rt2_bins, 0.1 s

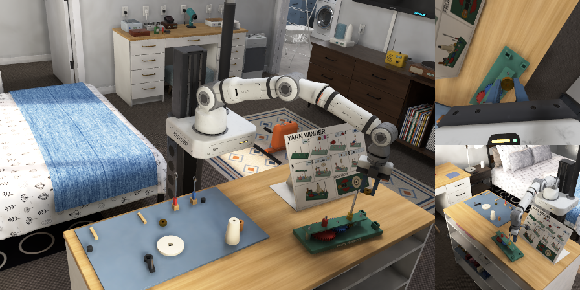R 770 211 1027, 0 0 -100, 87 50 0, 27. Base. Camera 1436 -959 1811, -71 52 -47, 56 83 8

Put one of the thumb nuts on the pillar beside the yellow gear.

0 128 128 116 128 128 128 254 128 128 128
